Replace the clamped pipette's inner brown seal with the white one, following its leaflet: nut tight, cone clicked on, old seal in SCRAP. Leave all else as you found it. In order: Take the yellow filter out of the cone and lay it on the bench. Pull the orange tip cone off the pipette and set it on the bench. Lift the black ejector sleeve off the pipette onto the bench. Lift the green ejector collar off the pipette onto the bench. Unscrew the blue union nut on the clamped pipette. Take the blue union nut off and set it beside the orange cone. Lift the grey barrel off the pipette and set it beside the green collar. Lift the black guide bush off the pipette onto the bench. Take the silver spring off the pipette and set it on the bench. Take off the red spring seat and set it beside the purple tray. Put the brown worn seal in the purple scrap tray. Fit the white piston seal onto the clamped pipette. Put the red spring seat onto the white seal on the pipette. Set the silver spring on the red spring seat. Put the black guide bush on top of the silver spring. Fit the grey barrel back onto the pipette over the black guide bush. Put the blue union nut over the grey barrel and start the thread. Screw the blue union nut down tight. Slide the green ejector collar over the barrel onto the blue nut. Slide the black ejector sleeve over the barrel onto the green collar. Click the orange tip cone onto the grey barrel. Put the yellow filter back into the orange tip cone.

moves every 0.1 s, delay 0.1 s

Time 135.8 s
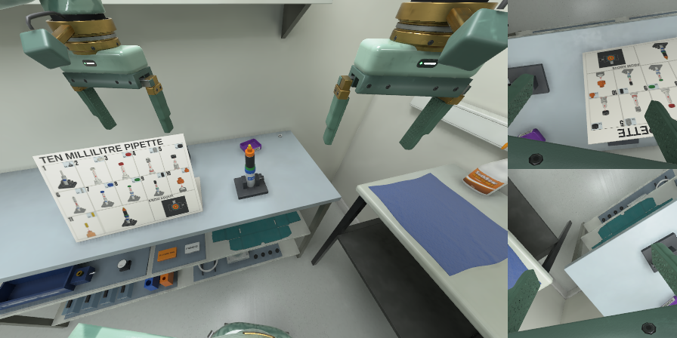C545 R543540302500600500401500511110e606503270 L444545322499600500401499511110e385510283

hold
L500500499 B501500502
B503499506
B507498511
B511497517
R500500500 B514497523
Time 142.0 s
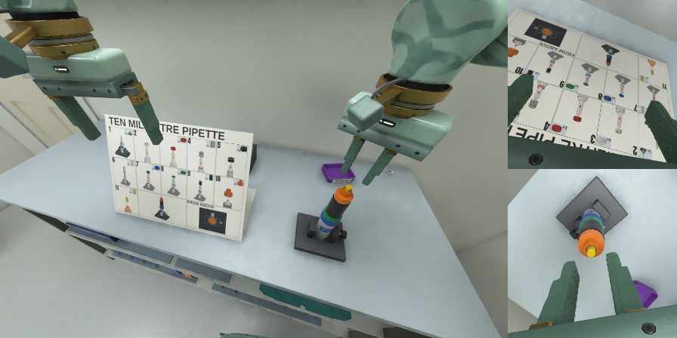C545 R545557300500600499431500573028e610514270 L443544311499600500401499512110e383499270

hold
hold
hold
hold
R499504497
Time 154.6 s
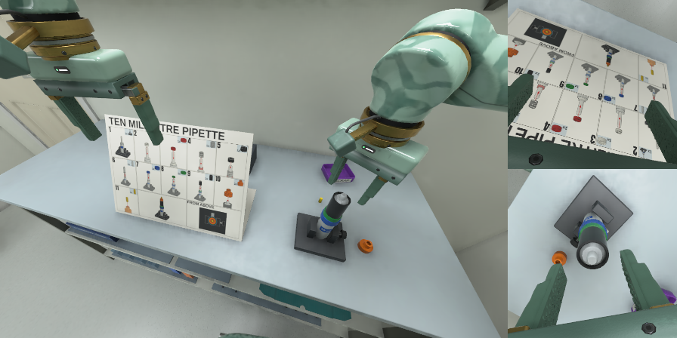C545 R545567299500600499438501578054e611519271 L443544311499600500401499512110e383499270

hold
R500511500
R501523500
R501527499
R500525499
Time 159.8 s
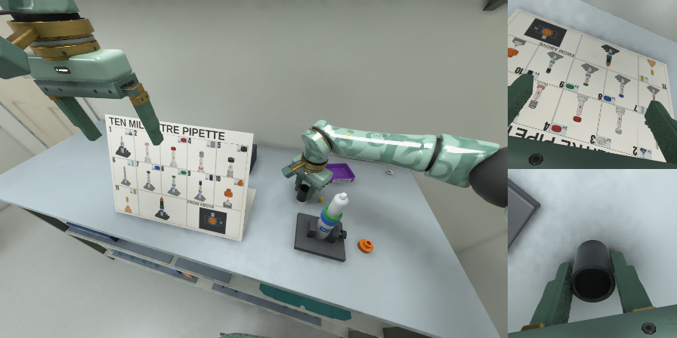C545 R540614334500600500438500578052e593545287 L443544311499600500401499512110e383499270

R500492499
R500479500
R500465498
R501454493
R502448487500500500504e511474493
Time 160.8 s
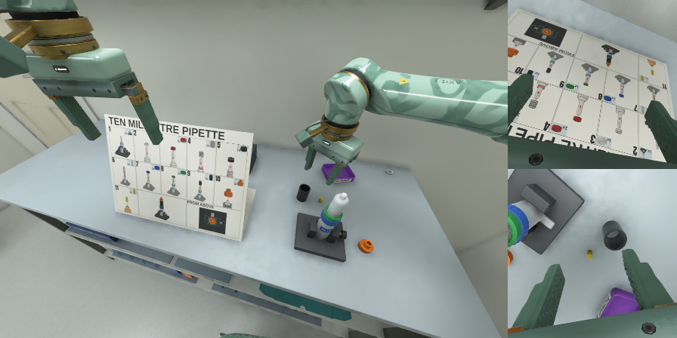C545 R541579322500600501438499578058e601525281 L443544311499600500401499512110e383499270

R506466462
R506480459
R506495464499500501500
R504507476
R502510487
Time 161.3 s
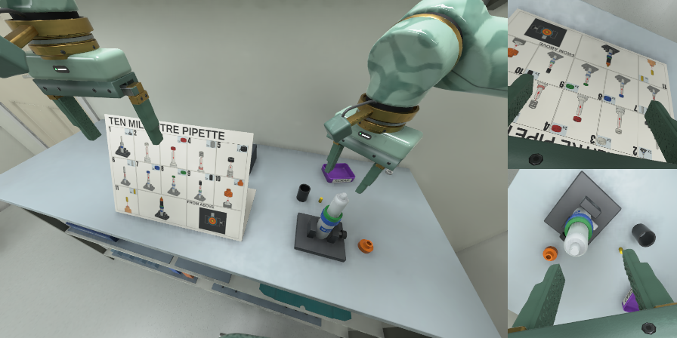C545 R545564303500600501437499578058e610517272 L443544311499600500401499512110e383499270

hold
hold
hold
hold
R500511499
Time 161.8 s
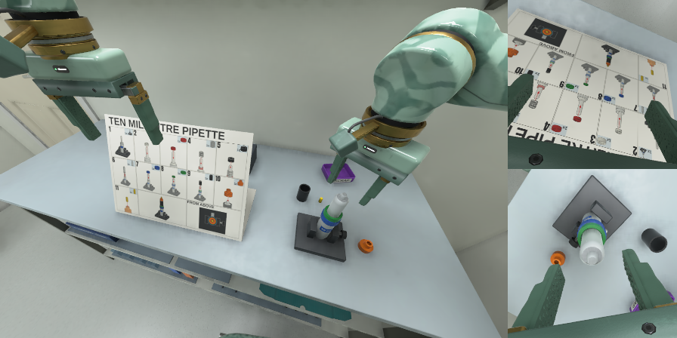C545 R545567299500600500437500578058e612519271 L443544311499600500401499512110e383499270

R500523499
R500533499
R500538499
R500534498
R500526499
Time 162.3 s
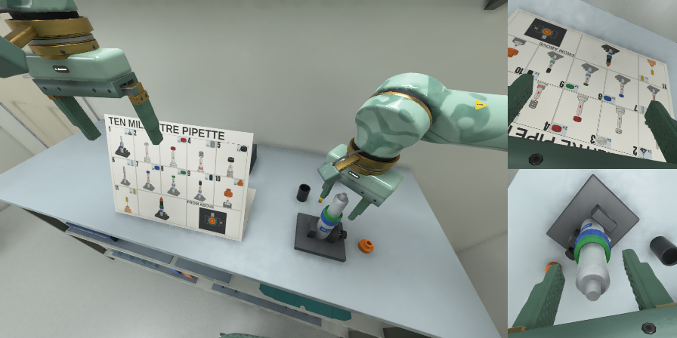C545 R545583299500600500437500578058e612526272 L443544311499600500401499512110e383499270

R500516499500500500500
R500508499
R500503499
hold
hold
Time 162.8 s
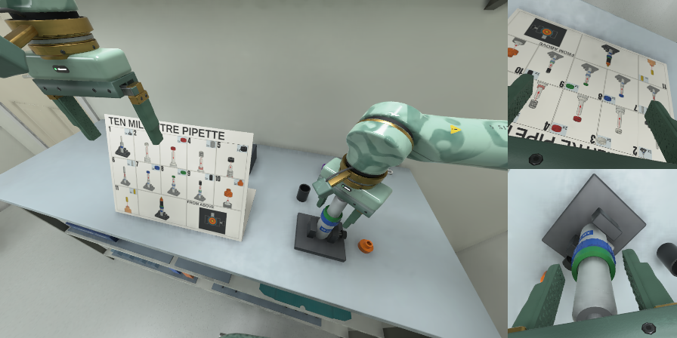C545 R545589299500600500437500578058e613531273 L443544311499600500401499512110e383499270

R500500500500500500460
R500500500500500500460
R500499499500500500461
hold
hold
R500500500
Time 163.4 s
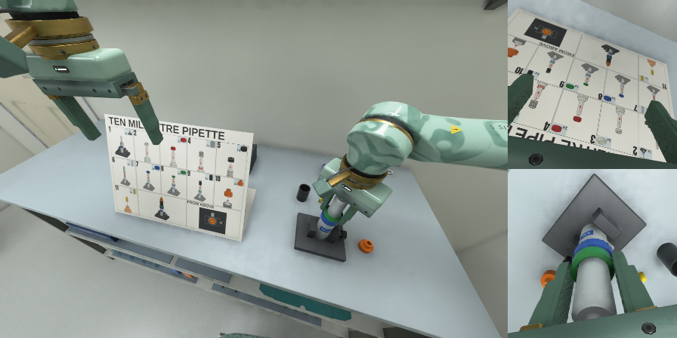C545 R545589299500600500438500578038e613531273 L443544311499600500401499512110e383499270

hold
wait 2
R500488499
R500476499
R500468500500502500500
R500463500500504500500
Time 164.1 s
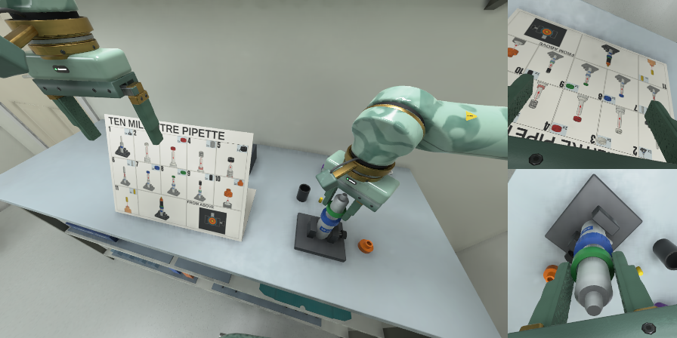C545 R545582299500600500438500578038e613528272 L443544311499600500401499512110e383499270

R500461500500504500500
R501462501500504499500
R505471506500504499500
R510484511500503500500
R518504519500503500500
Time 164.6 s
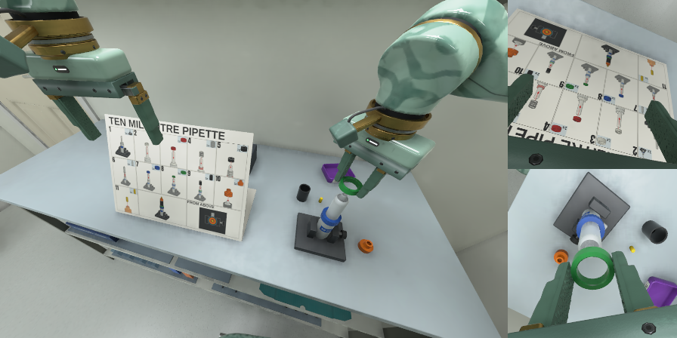C545 R547564301500600500444500583038e612518270 L443544311499600500401499512110e384499270

R523522524500504500500
R523534525500504500500
R521540523501504499500
R520544521501504499500
R519546519501504500500
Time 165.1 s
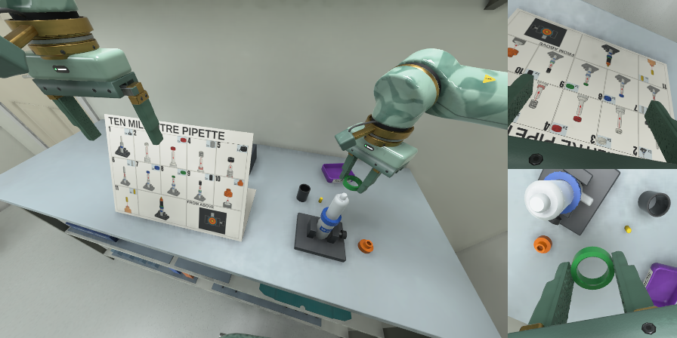C545 R558579313500600499450501587038e615524269 L443544311499600500401499512110e383499270

R517547518501504500500
R516547516501504500500
R514548514501503500500
R512548512501503499500
R508544508501504499500
